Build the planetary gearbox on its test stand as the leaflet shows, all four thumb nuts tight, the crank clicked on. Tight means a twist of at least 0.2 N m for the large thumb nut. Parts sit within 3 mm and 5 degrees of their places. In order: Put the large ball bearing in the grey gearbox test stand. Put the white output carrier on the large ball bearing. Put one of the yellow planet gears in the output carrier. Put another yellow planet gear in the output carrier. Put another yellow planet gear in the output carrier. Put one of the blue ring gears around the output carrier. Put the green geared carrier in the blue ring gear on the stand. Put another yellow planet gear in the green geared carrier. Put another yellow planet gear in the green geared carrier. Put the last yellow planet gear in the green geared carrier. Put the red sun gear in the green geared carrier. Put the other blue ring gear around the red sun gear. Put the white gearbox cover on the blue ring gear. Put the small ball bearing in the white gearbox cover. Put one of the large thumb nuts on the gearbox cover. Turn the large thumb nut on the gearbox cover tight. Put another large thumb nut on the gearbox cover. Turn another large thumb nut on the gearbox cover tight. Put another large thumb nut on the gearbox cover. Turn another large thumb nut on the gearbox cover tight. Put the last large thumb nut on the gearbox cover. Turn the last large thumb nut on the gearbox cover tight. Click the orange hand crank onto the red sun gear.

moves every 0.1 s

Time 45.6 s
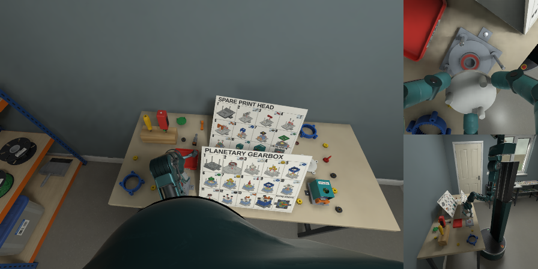C556 R475683323501600498493498400053t500466652i530518652m469518652e497647249

Rm510493497
R500503500m510493497
R500513499m510493497
R499524499500500499500m510493497
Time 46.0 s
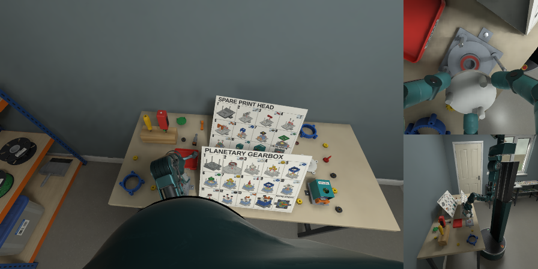C556 R475686323501600498493498400053t500466652i530518652m469518652e498647249

R499531499m510493497
R500533499m510493497
R500531499m510493497
R500526500m510493497
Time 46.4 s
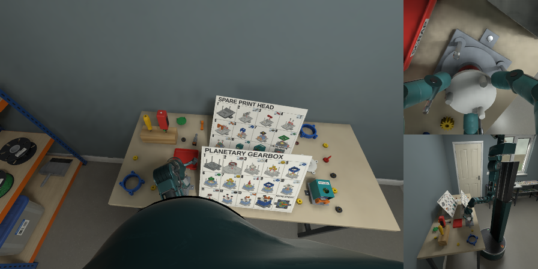C556 R474700322502600498493498400053t500466652i530518652m469518652e499647246

R500521501i490495497m510493497
R500515500m510493497
R500508500m510493497
Rm510493497
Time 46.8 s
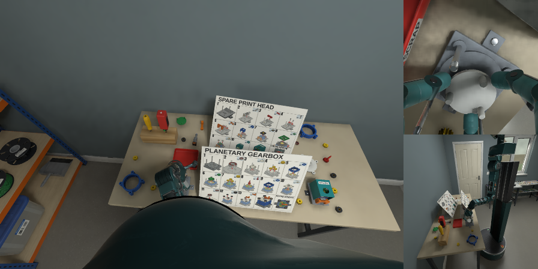C556 R474705323502600498493498400053t500466652i530518652m469518652e499647246

R500500500m510493497
Rm510493497
Rm510493497
R500501500m510493497
R500502500m510493497
R500502500m510492497
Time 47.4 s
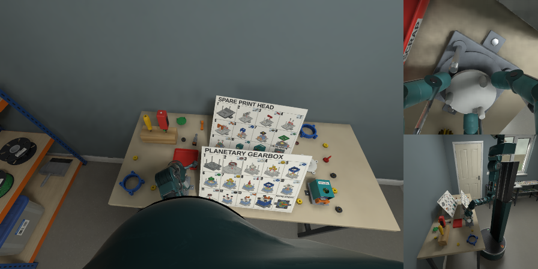C556 R474706323502600498493498400053t500466652i530518652m469518652e499647246

R500502500m510492497
R500503500m510492497
R500503500m510492497
Rm510492497
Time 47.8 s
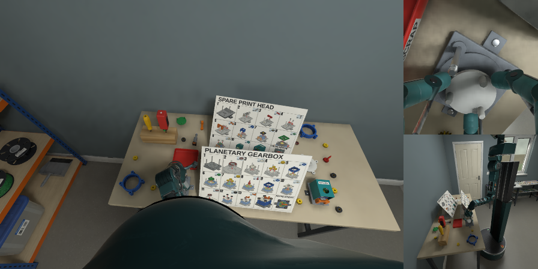C556 R474707323502600498493498400053t500466652i530518652m469518652e499647246

Rm510492497
Rm510492497
Rm510492497
Rm510492497
R500501500m510492497
R500503500500500501500m510492497
R500503500m510492497
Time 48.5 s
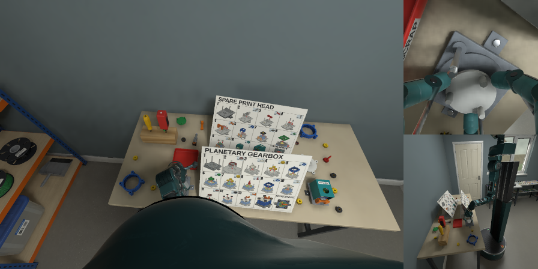C556 R474707323501600498493498400053t500466652i530518652m469518652e499647246

R500503500m510492497
Rm510492497
R500501500m510492497
Rm510492497
Rm510492497
Rm510492497
Rm510492497
Rt500505499i493496498m507494498
Rt500502500i498499500m502498500
Rt500499500i501500500m499500500
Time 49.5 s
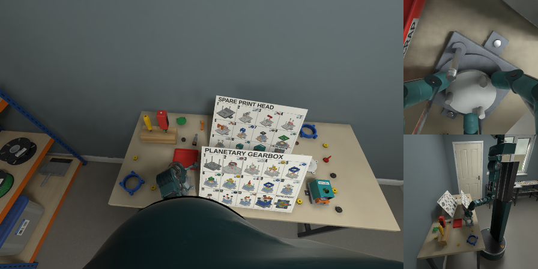C556 R474708323501600498493498400054t500465652i530518652m469518652e499647246

Rt500499500i501501500m499501500
Rt500498500i502501500m498501500
Rt500498500i502501500m498501500
Rt500496500i503502500m497502500
hold
Rt500497500
Ri501501500
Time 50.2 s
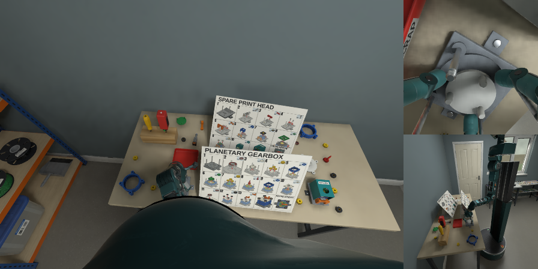C556 R474708323501600498493498400064t500460653i535520652m465520653e499647246

R500498500
R500492500
R500484500
R500476500
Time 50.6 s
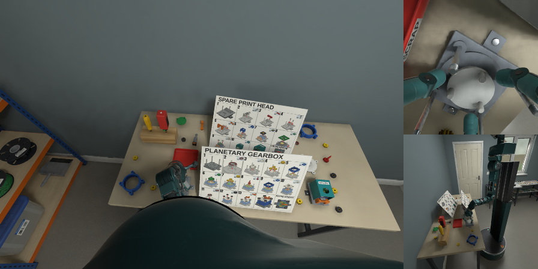C556 R474705323501600498493498400065t500459653i535520652m465520653e499647245

R500469500
R500464500
R500466500
R500479500
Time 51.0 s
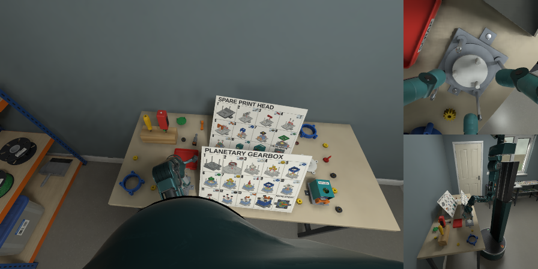C556 R474693323501600498493499400065t500459653i535520652m465520653e499647247

hold
hold
R499499500t500501500m501499500
R492495499500501500500t500506500i495497500m506497500
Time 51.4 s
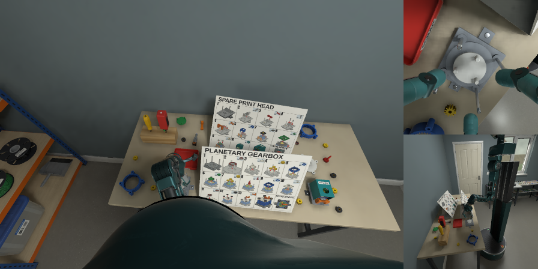C556 R474689322501600498493498400065t500459653i535520652m465520653e498647247

R483490499501502500500t500512500i490494500m511494500
R472487498501504500500t500512500i490494500m511494500
R464488497500505500500t500511500i490494500m506496500
R457494495500506500500t500504499i495497499m505497498
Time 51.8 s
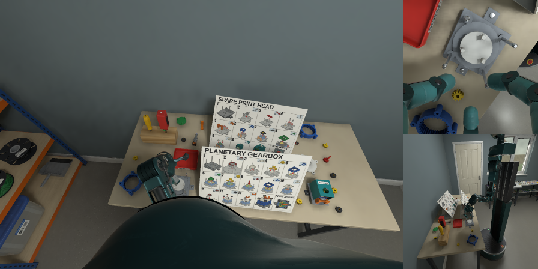C556 R466685322501600499489499401043t500471653i526515652m474515653e495647252

R454502494500506501500t500502500i499499500m502499500
R457515495500507501500t500501500i499499500m502499500
R464526497500507501500t500505499i495497499m505497499
R478533500500506500500t500501500i499499500m501499500
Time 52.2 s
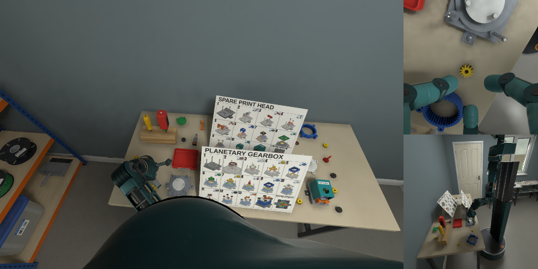C556 R446690319500600499478499402034t500475652i522513652m478513652e488645257

R489534502501505500500t500502499i497499499m503498499
R497528502t500498501i501501501m499501501
R499520501
R501511500
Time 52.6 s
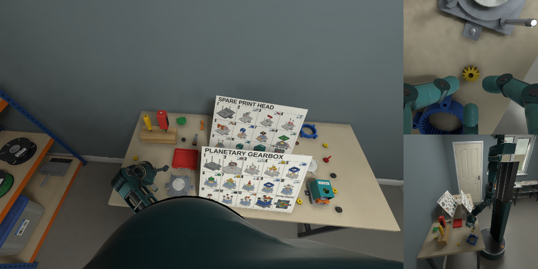C556 R443701320500600500474500404031t500476652i521512652m479512652e486645257

hold
hold
hold
R500509500
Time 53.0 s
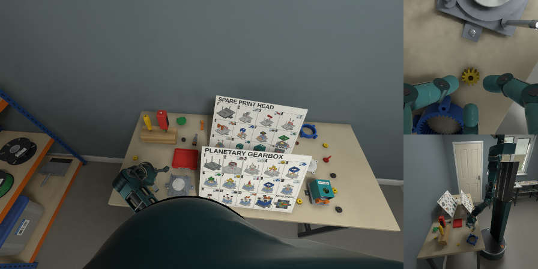C556 R444703320500600500474500404033t500475653i522512653m479512653e486645257

R500518500
R499521500
R499519500
R500515500
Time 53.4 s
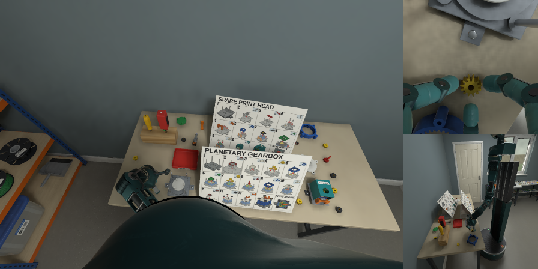C556 R443710320500600500474500404033t500475653i522512653m479512653e486645258

R500510500
R500504500
hold
hold
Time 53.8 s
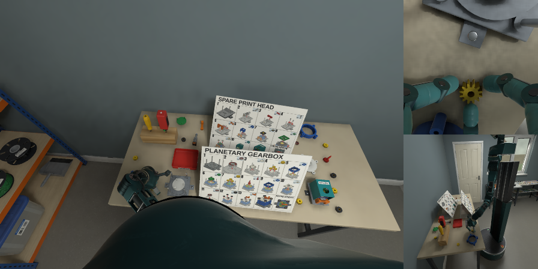C556 R443713320500600500474500404033t500475653i522512653m479512653e486645258

Rt500506500i495497500m505497500
hold
Rt500506500i495497500
Rt500506500i495497500m505497500
Rt500503498i496498498m504498498
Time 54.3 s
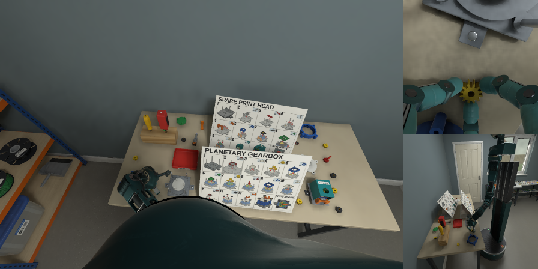C556 R443713320500600500474500404024t500480653i518510653m482510653e486645258

Rt500507496i490494495m510494495
Rt500511494i485491491m515491491
Rt500513494i485491491m515491491
hold
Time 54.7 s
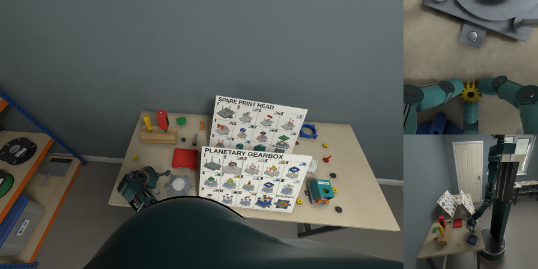C556 R443713320500600500474500404021t500481652i516509652m484509652e486645258

Ri486492492m514492492
hold
hold
R500490500
R500480500
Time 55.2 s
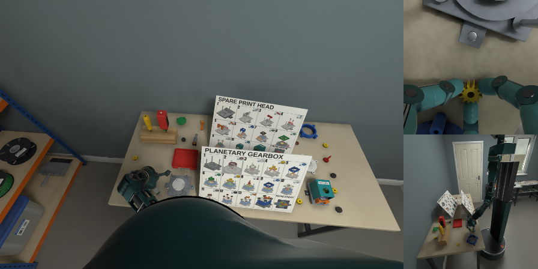C556 R443712320500600500474500404020t500482652i516509652m484509652e486645258

R501474500500502500500
R502472500500504500500
R504470502500508500500
R507470505500513500500
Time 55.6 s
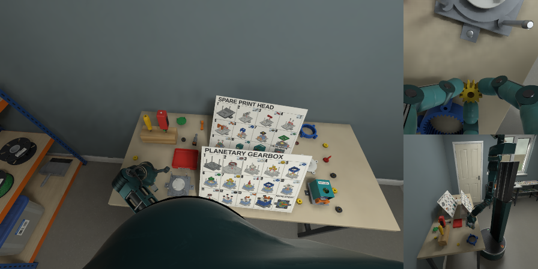C556 R444700320500600501468501405020t500482652i516509652m484509652e486645257

R510470506500516500500
R514471505499517500500
R517474504500518500500
R519478504500518500500
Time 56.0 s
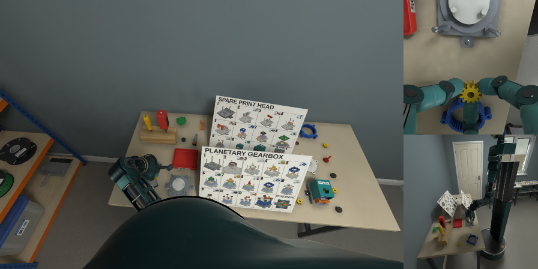C556 R450688322499600501446500416020t500482652i516509652m484509652e485644260

R523484502500517500500
R526489501499517500500
R529494500499517499500
R529495500499517499500
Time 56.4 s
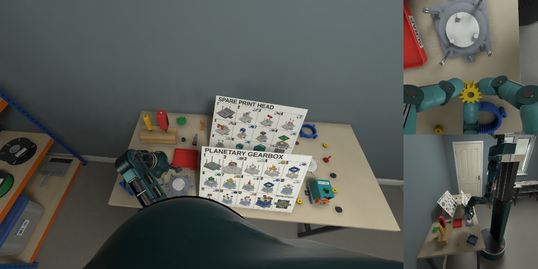C556 R460683323499600501426500432020t500482652i516509652m484509652e487644261

R528496499500517499500
R527497499500517499500
R523499499499516499500
R518502499499514499500
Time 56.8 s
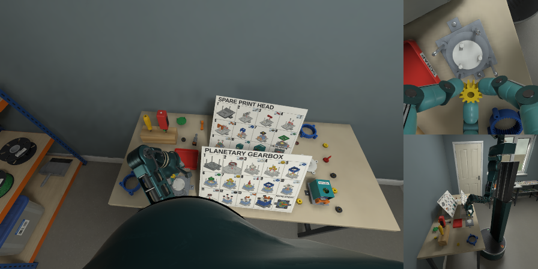C556 R471681323500600500412500452020t500482652i516509652m484509652e489645261

R511507500500509499500
R505511500500504499500
R502508500500502499500
hold
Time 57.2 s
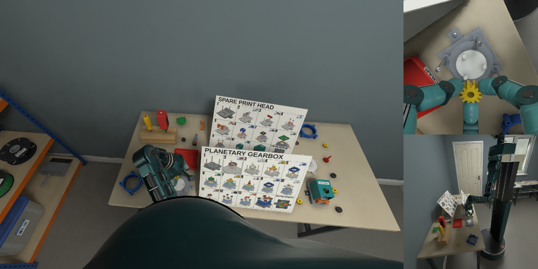C556 R475685323501600500408501460020t500482652i516509652m484509652e490645261

hold
hold
R500500500500497500500
R500500500500494500500
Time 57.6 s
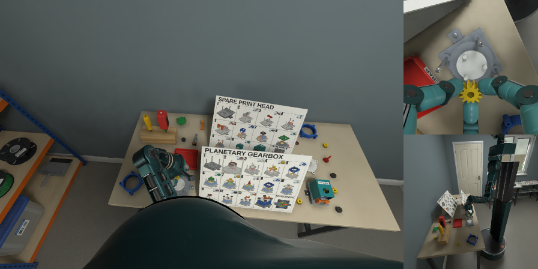C556 R475685323501600500409501458020t500482652i516509652m484509652e490645261

R501501499500490500500
R502502499500487500500
R503503499500484500500i486491493m514491493
R504502500500482500500i486491493m514491493
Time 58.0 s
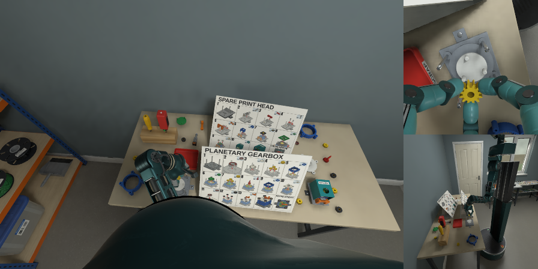C556 R476686322501600500419501441020t500482652i516509652m484509652e492646257

R504502500500482500500i487491493m513491493
R504503499500482500500i486491492m514491492
R504503499501481501500i486491492m514491492
R503503499501481501500i486491492m514491492
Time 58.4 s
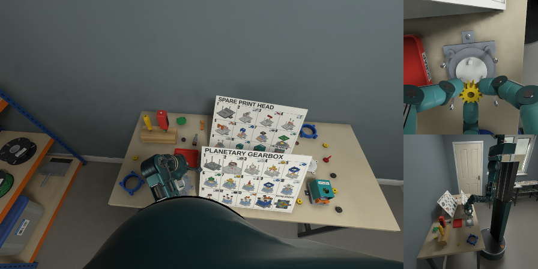C556 R477687322501600500438501421020t500482652i516509652m484509652e495647252

R503502500501481500500i486491492m514491492
R503503500500481500500i486491492m514491492
R503503500500481500500i487491492m513491492
R503503500500481500500i487491493m513490493
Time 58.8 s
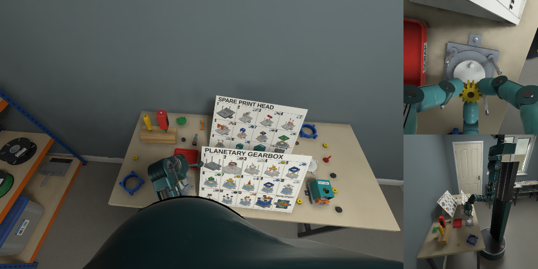C556 R478688322501600501459501409020t500482652i516509652m484509652e498647248

R503503500501481500500i487491493m513490493
R503504499500482500500i487491493m513490493
R503504499500483500500i487491492m513490492
R502506499500484501500i487491492m514490492
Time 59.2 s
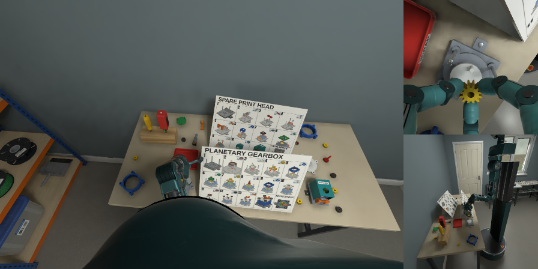C556 R479689322501600501485501401020t500482652i516509652m484509652e500647244

R502516500500490501500i487491493m513490493
R502526500i487491493m513490492
R501528499500499500500
R500523499
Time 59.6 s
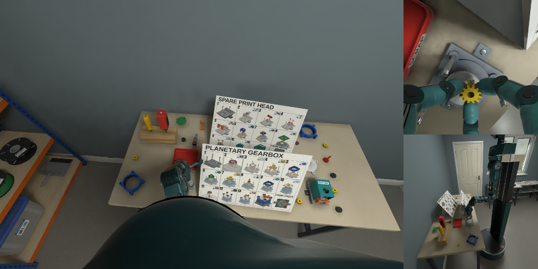C556 R480698322502600502494502400020t500482652i516509652m484509652e501647242

R500514501
hold
hold
hold
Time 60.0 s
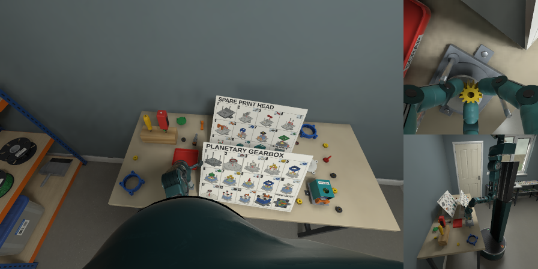C556 R480701322501600502494502400020t500482652i516509652m484509652e501647241

R500501500
R500502500500500502500
R500503500
R501504500499500501500
R500504500
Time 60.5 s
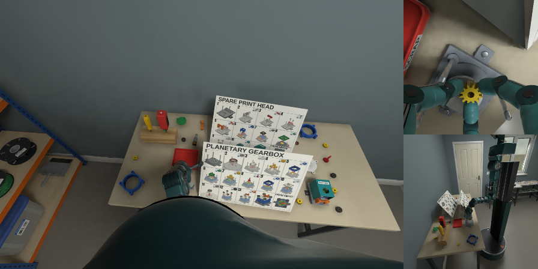C556 R480702322500600502494503400020t500482652i516509652m484509652e501647241

R500503501
hold
hold
R500501500
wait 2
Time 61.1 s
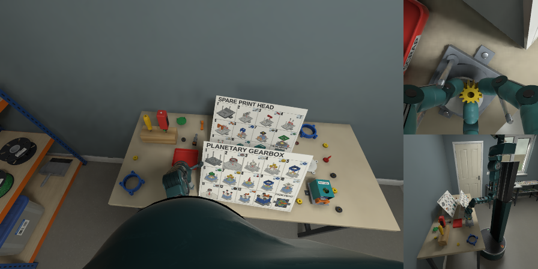C556 R480703322500600502494502400020t500482652i516509652m484509652e501647241

R500502500
R500503500
R500505500
R500505500
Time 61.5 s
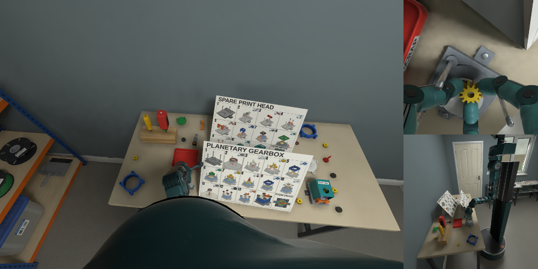C556 R480704322501600502494502400020t500482652i516509652m484509652e501647241

R500505501
R500504501
hold
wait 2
Rt500506498i492496497m508496497
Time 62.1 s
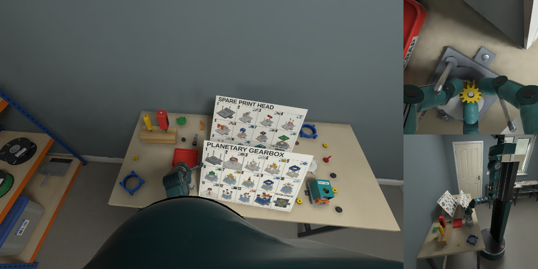C556 R480705322501600502494502400020t500482652i516509652m484509652e501647241

Rt500501500i499500500m501500500
Rt500499500i501500500m499500500
Rt500499499i501501499m499501499
Rt500498499i502501499m499501499
Rt500497500i502501500m498501500
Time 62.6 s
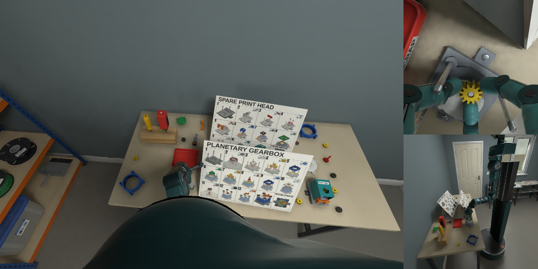C556 R480705322501600502494502400025t500480652i518510652m482510652e501647241

Rt500496500i503502500m497502500
Ri502501500
hold
hold
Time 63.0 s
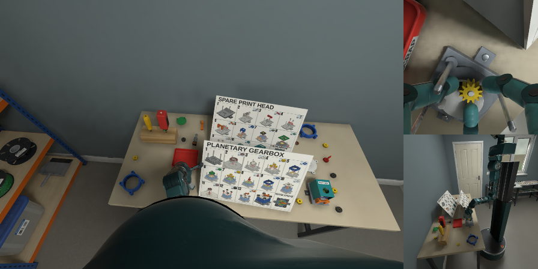C556 R480705322501600502494502400032t500475652i521512652m479512652e501647241

R500498500
R500492500
R500484501
R500477500
